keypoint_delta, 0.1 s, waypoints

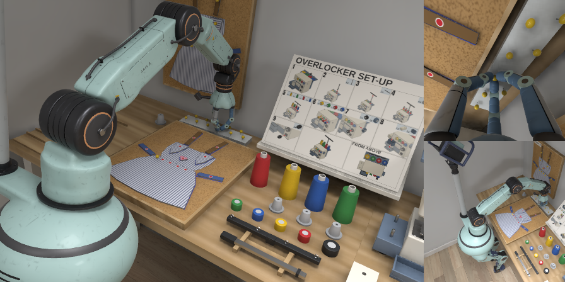R 89 648 1264, 0 100 0, 53 0 85, 6, tips 0 -10 146, 10 6 146, -9 5 146. Base. Camera 668, 5 49 87, 100 -9 0

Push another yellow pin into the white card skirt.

R500493500503501505497501495t500507497i493496496m507496496 B500500500
